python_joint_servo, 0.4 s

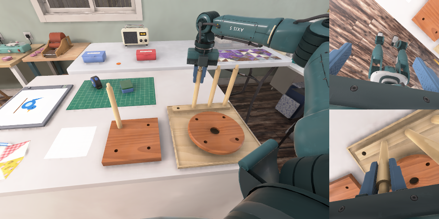R joints 117 61 -119 76 -77 89 -130, 500 -453 175, 1 0 -100, -63 -78 -1, 19. L joints 153 28 -120 88 -38 99 -131, 390 148 415, 0 0 -100, 0 -100 0, 110. Torso joints 440. Base. Head -31 40. Camera 102 -44 477, 65 -40 -64, -52 -85 0
right.servo_j([2.049, 1.068, -2.069, 1.320, -1.335, 1.550, -2.270])
right.gripper.move(0.019)
left.servo_j([2.664, 0.496, -2.097, 1.541, -0.665, 1.728, -2.285])
left.gripper.move(0.110)
torso.move(0.440)
base.move(0.000, 0.000, 0.000)
head.move(-0.549, 0.700)

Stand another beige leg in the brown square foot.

right.servo_j([2.102, 1.050, -2.037, 1.293, -1.325, 1.636, -2.272])
right.gripper.move(0.000)
